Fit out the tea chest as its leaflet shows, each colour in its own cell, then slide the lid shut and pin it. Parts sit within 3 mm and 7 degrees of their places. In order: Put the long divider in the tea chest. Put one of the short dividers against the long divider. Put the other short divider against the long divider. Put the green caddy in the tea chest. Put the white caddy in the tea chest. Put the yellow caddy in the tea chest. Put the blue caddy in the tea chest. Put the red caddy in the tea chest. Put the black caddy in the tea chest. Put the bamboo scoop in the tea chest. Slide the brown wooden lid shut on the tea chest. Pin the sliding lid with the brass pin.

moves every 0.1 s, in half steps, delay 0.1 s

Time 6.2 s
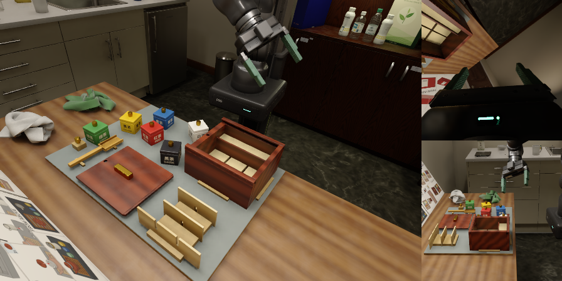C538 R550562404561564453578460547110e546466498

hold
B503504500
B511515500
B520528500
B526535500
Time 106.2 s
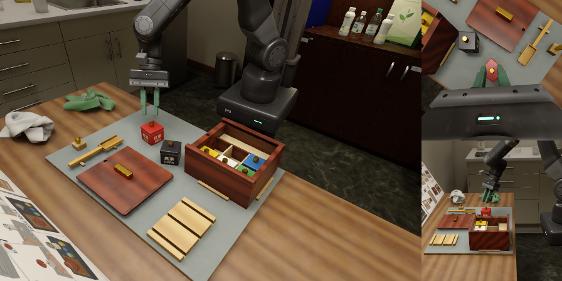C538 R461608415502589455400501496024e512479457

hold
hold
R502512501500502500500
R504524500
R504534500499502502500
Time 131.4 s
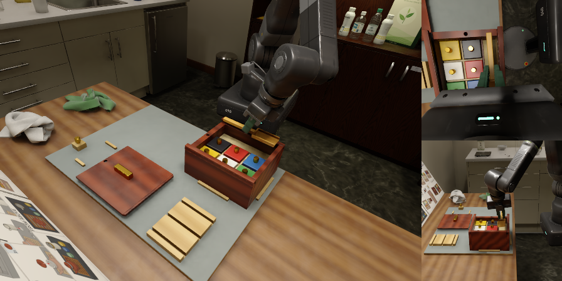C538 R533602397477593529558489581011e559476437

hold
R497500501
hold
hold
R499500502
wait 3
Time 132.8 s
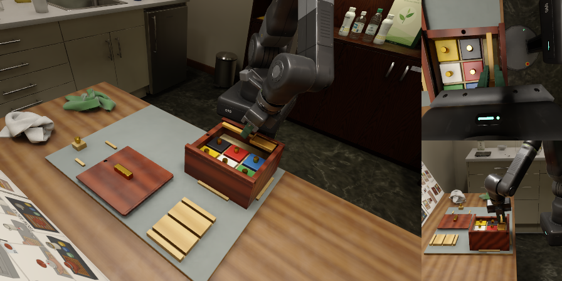C538 R533608397476593529558490580011e559478433

R502534505
R501528503
R499524502
R499518502
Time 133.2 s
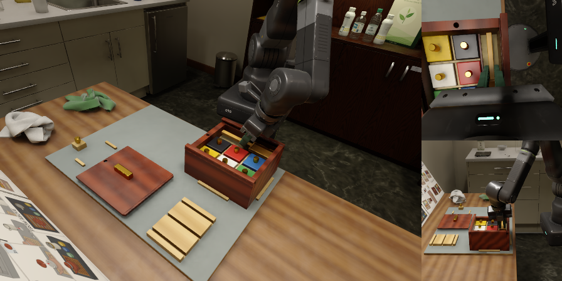C538 R533616398476593529558490581011e560481426

R499510502
hold
hold
R501500503500500500510
R501500503500500500505
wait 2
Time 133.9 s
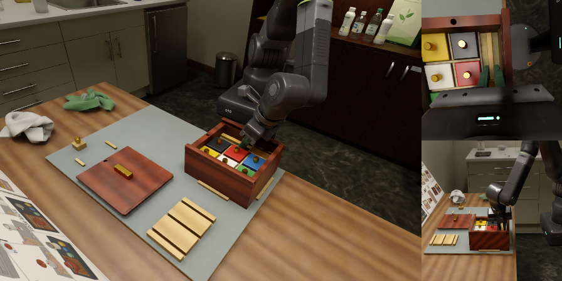C538 R533618398476593529558490581011e560483424

hold
hold
hold
R499498502
R499496502
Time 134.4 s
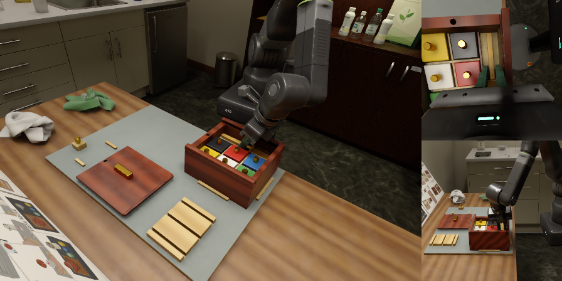C538 R533618398476593529558490581016e560483424

R499482502
R499466502
R499448502
R499438502
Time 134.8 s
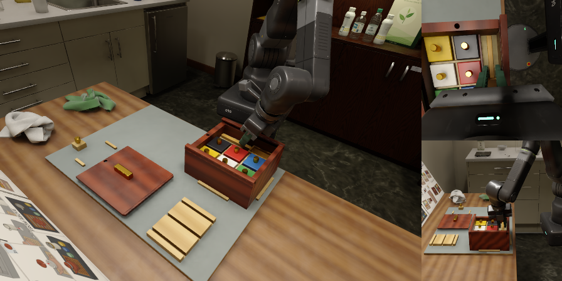C538 R533613398476593529558490581016e560481427

R501446503
R501462503
R499480502
hold
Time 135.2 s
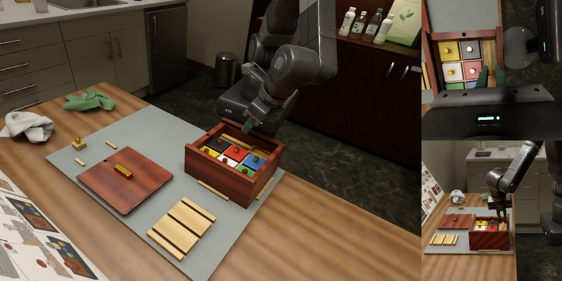C538 R533602398476593529558490581016e559476437

hold
hold
R488492498498494499540
R472486494498486499540
R454488489498476499540
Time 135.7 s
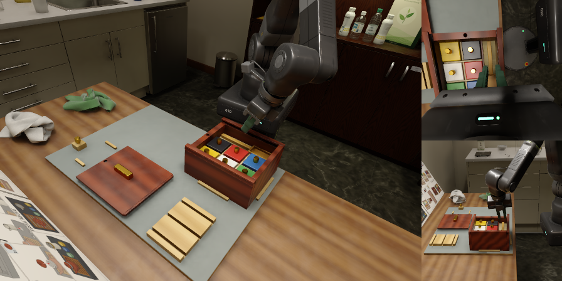C538 R532602398476593528557490582016e559475438

R440494484498470499540
R435498482498466499540
R435500482496464498529
R435502482496464498500
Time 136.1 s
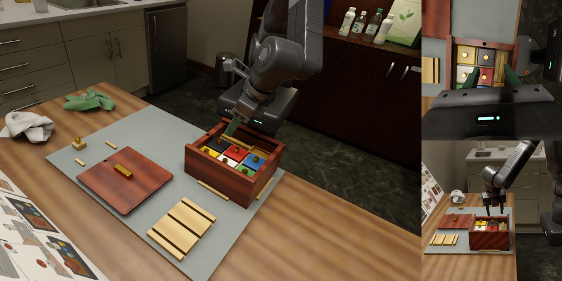C538 R520600394472593522538490592056e554475438

R432504482498466499500
R433506481497466501500
R435506482496466500500
R437506483496466498500
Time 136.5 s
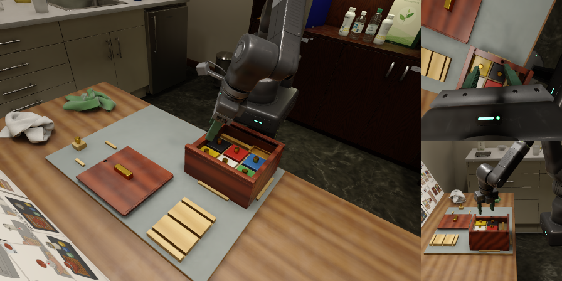C538 R506601390469594512512492599056e548476437

R435508482498464499500
R435510482497464501500
R435510482496466500500
R437508483496466498500
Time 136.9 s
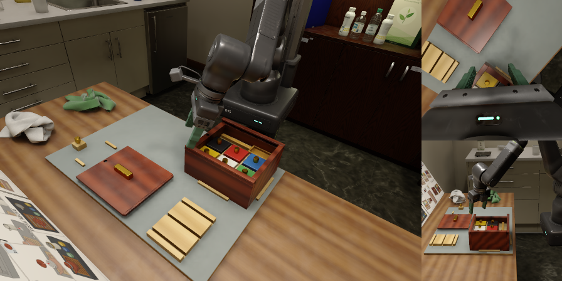C538 R491603385468595502485493599074e541478435

R437510483498466499500
R438512481498466499500
R438512481496466500500
R437512483496466500500
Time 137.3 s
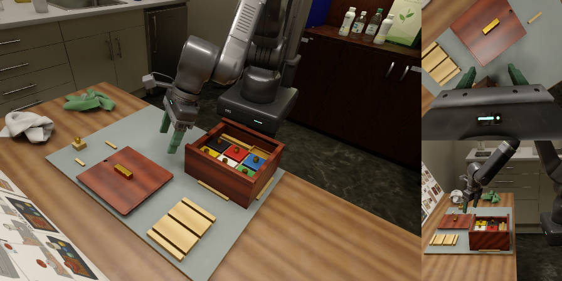C538 R477606381471595492460495592074e533481432

R439514483498464499500
R439516483498464499500
R440518482498466499500
R440520482498466499500
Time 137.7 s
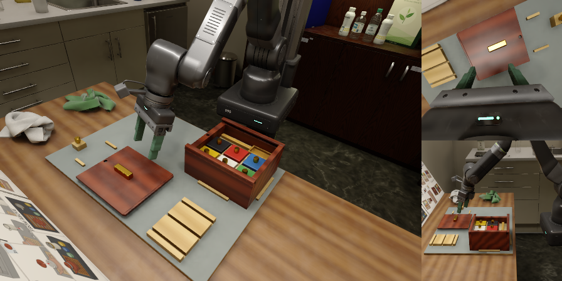C538 R463610376475595482437498578074e523486429

R443524484496468498500
R456528488498476499500
R474526493499484502500
R490514497499492502500
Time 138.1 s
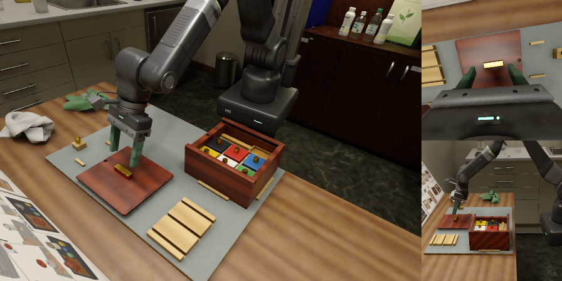C538 R452614373481595476422500563074e513492426

hold
hold
hold
R500498500
hold
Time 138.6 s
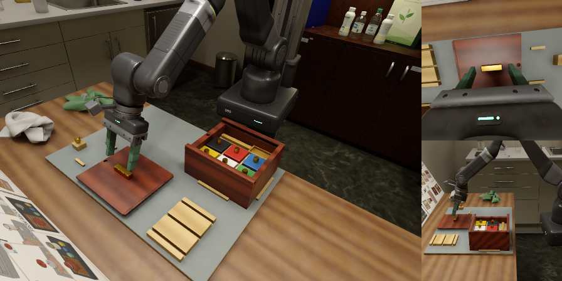C538 R450617372481595475419500559074e511494425

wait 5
R504498502
hold
hold
hold
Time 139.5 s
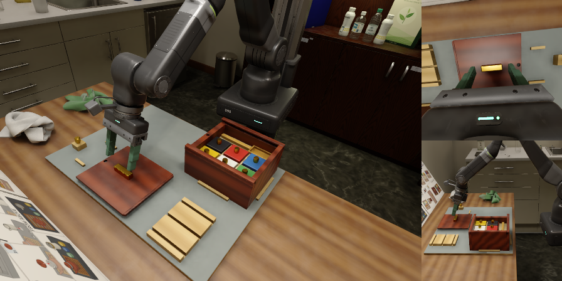C538 R450617372481595475419500559074e511494425

R502510501500498500500
R504524500
R503534499
R503536499498498499500
R502530501
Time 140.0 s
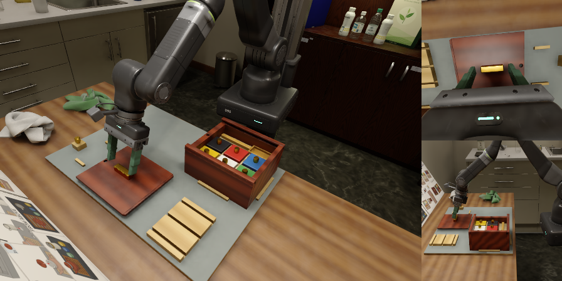C538 R450622372482595475419500558074e510496423

R502522501500500500500
R502510501
hold
hold
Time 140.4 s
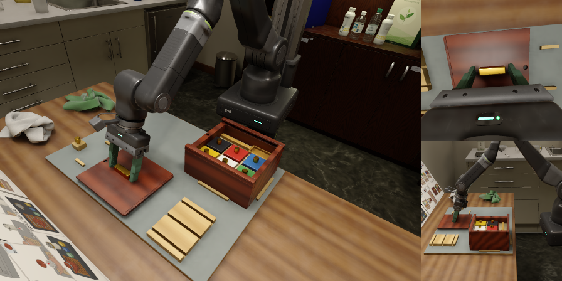C538 R450627371482595475418500558074e508499421

R502498501500500500460
R502498501500500500460
R502500501500500500460
hold
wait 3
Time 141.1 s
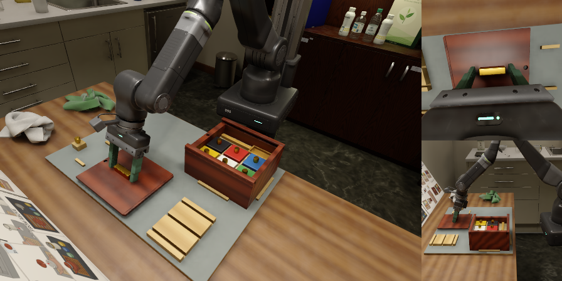C538 R450627371482595475418500558074e508499421

R501498503500500500460
R501498503500500500490
R502498501500500500490
R502498501500500500490
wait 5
R502474501
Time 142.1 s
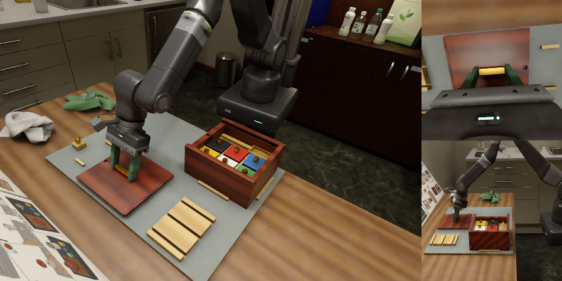C538 R450627371482595475418500558060e508499421

R503448504
R507420508
R511402517
R523400533
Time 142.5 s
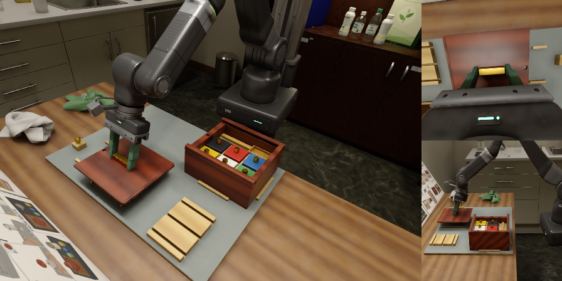C538 R451618372482595475418500558060e511494425

R536412553
R548432568
R555450581
R560470588
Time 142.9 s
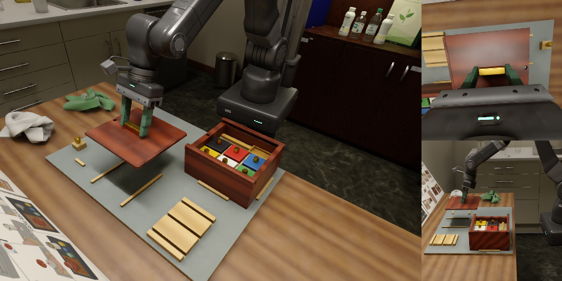C538 R459598385482595475418500558060e522480440

R563484590
R563500590
R562512589
R555528584
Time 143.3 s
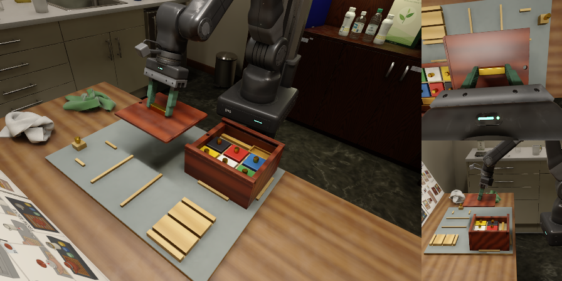C538 R472596405482595474418500558060e533472454

R549540571
R530546541
R510542515
R499526502
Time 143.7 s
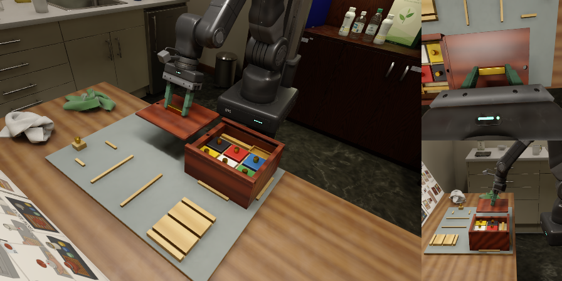C538 R481605417482595475418500558060e535471458

R500508500
hold
hold
hold
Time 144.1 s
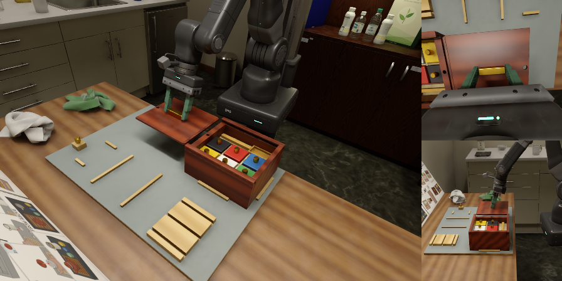C538 R480607417482595475418500558060e532472455

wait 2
R503496499
R506498497
R510498494
R511498492
R510498494
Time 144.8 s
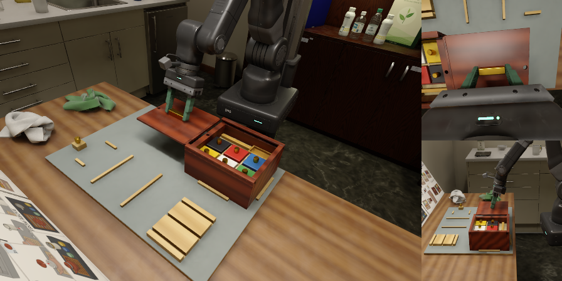C538 R481607416482595475418500558060e533472455

R510498494
R510498494
R508498497
R504498500
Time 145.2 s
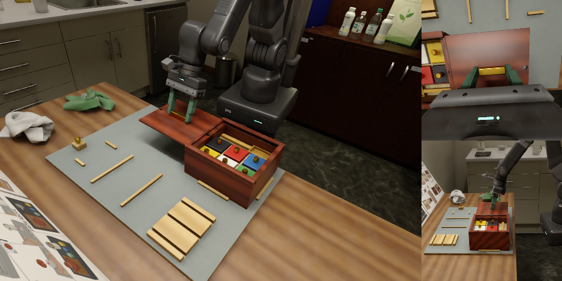C538 R484607414482595475418500558060e534472454

hold
hold
R518498487
R539498473
R555496464
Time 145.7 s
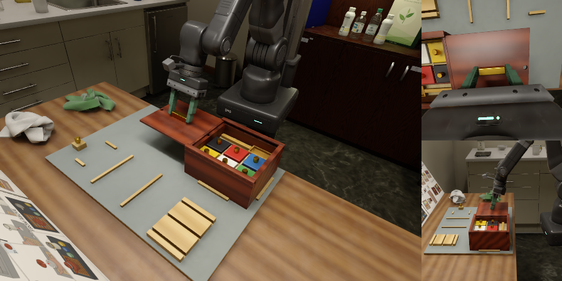C538 R485607413482595475418500558060e535472454

R563496458
R565498453
R567498454498500499500
R565498453
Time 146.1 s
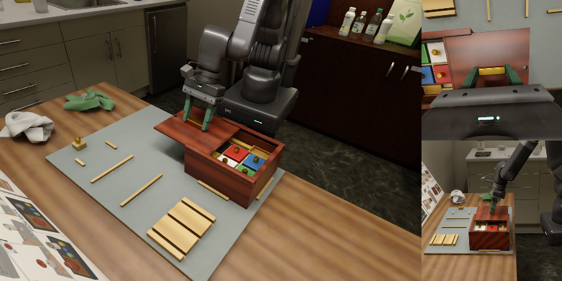C538 R498607404482595475418500558060e541472451

R567498454
R567498454
R563498458
R549498467
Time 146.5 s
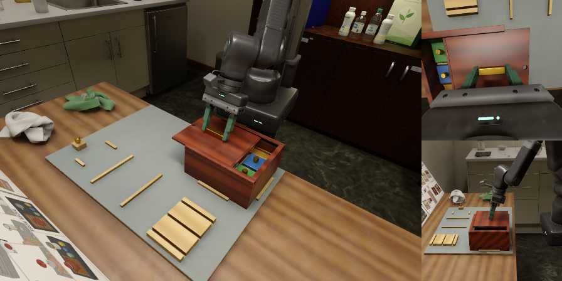C538 R513607393482595475419500558060e548472447

R533498477
R522498484
R516498491
R509498496
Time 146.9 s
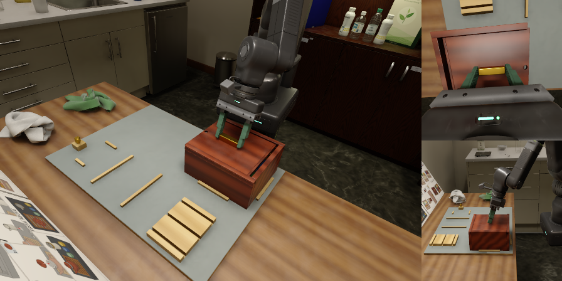C538 R521607387482595475418500558060e551473444

hold
hold
R500500500500500500510
hold
hold
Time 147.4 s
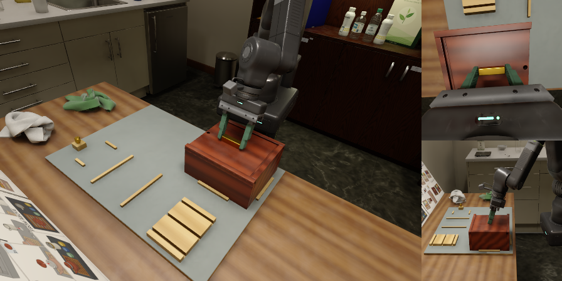C538 R522607387482595475418500558060e552473444

hold
hold
hold
hold
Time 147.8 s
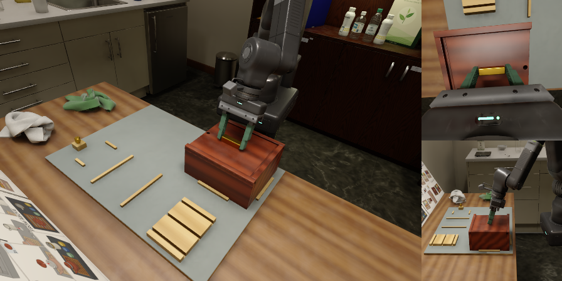C538 R522607386482595475418500558070e552473444

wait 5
R499500502
hold
hold
R499498502
hold
R499496502
R499478502
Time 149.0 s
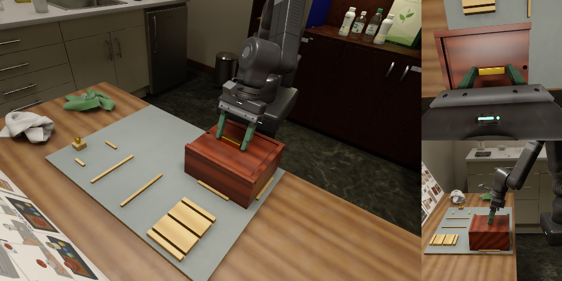C538 R522607387482595475418500558070e552473444

R495460502500502500500
R468454506499508502500
R436458509499512502500
R412474512498516504500
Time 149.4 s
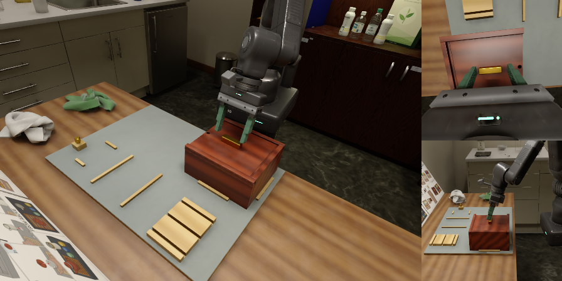C538 R519600387481595475420500560070e552470451

R399490512498520504500
R393500514498522504500
R392504516497522505500
R394508516497522505500
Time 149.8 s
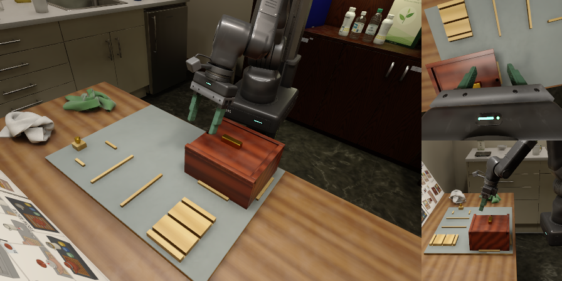C538 R498597389476594476429500570070e545471451

R395508515497522505500
R393510514499522506500
R393512514499520506500
R395514515498520504500
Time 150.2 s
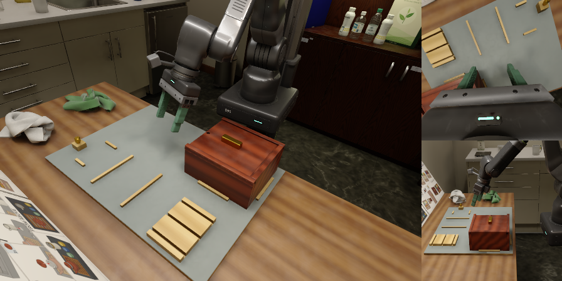C538 R475599392470593479441499581070e535474446

R394514516498522504500
R394514516497522505500
R397516516497522505500
R398518514499520506500
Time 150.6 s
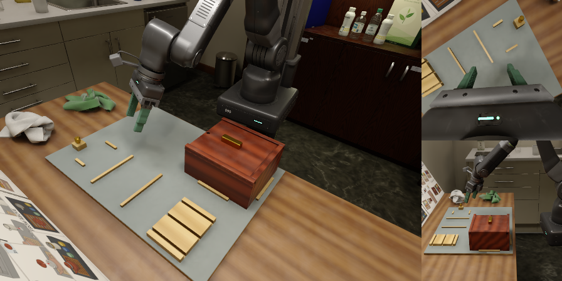C538 R451602395465592483455499589070e522480441

R398520514499520506500
R397520516497520505500
R399522517497520505500
R402526514497520505500
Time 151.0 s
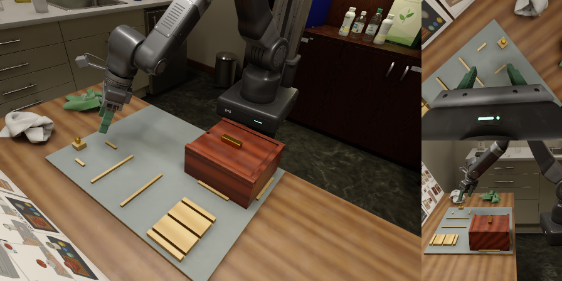C538 R428607398460591488469499595070e508488438

R409530513498520504500
R434528510498514504500
R460524506498508504500
R485514503
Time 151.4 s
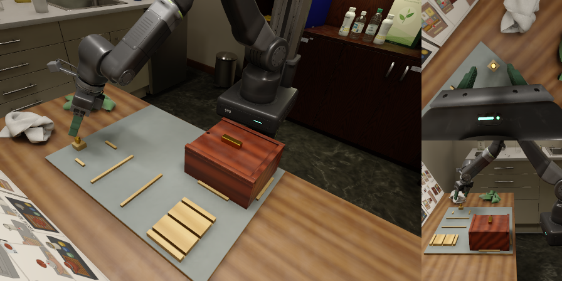C538 R409613401456590492482500598070e496498435

R497504501
hold
hold
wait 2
R504496500
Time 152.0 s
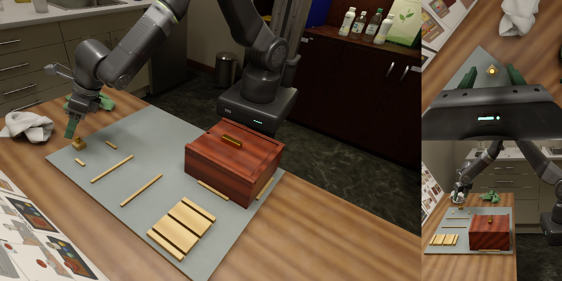C538 R407615401455589492484500599070e493500434

R505496498
hold
hold
hold
R504510502502502501460
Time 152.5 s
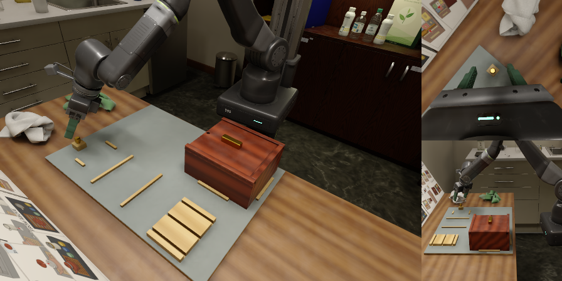C538 R407615401455589492484501599070e494500434

R504524502502502501460
R503532499500500500460
R502534501
R504530502
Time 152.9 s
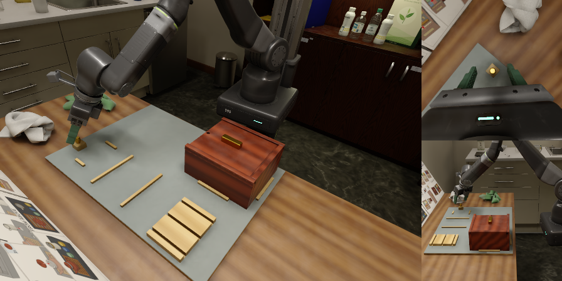C538 R407621401455589493484500599067e492502433

R504520502500500500469
R502510501
hold
hold
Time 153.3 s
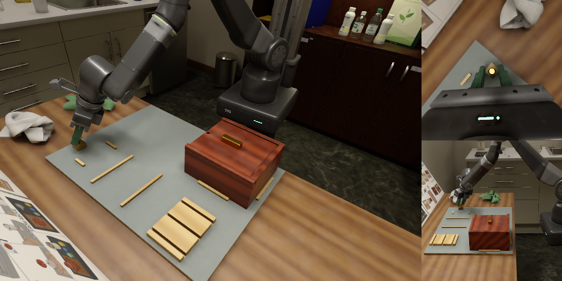C538 R407625401456589493484500599029e490505431

hold
hold
hold
R503498499500500500476
hold
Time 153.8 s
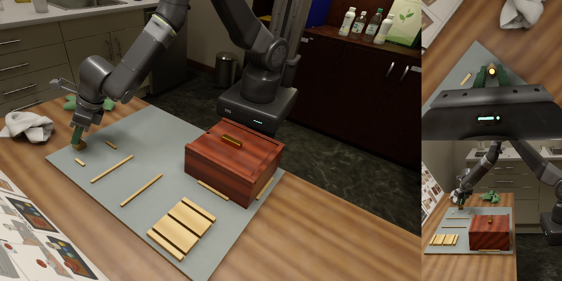C538 R407625401456589493484500599016e490505431

hold
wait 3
R502476501
R504450502
R508424502
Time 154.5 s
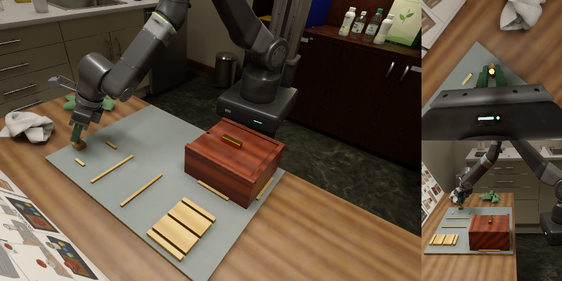C538 R407622401456589493484500599015e491504432

R516412499
R544414498
R573426498
R591444498
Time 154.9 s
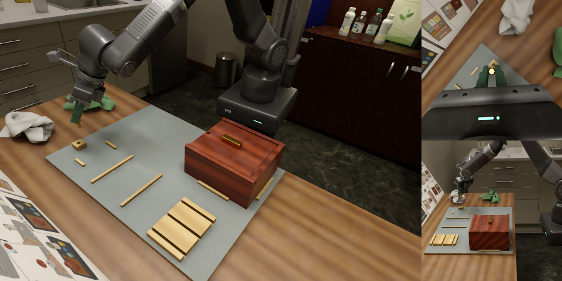C538 R412606401456589493484500599015e500494437

R601460497
R606472497
R608480496
R610486497500500500500
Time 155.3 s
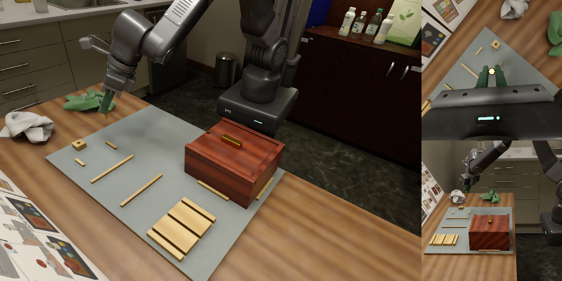C538 R436596400455589493484500599015e516482441

R610492497
R610496497
R609498499
R609500499
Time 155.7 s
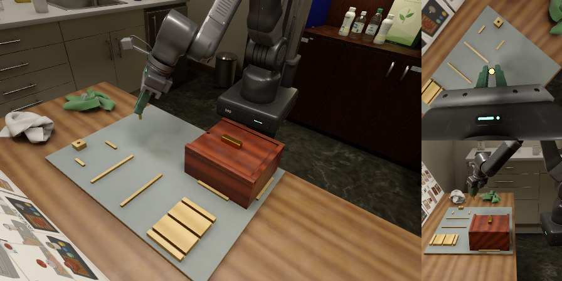C538 R460594399455589493484500599015e529476446

R610502497
R610506497
R610510497
R607512498
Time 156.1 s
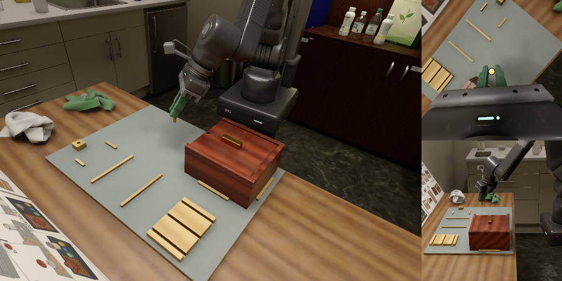C538 R484595399455589493484500599015e541472449

R600514499
R578516498
R553516498
R528510499
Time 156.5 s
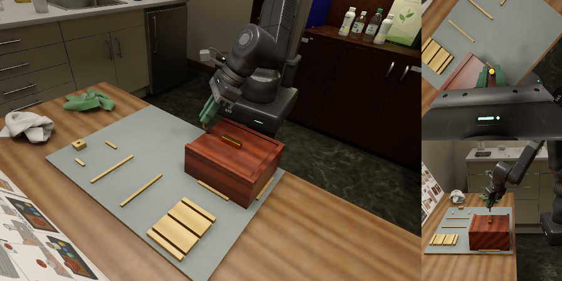C538 R503598398455589493484500599015e549471450

hold
hold
hold
hold
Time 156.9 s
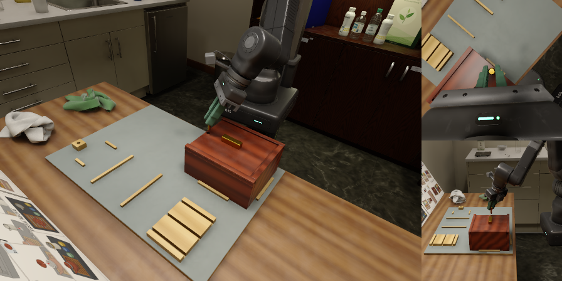C538 R505599398455589493484500599015e550471449

R499500502
R497502501
hold
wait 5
R500504504
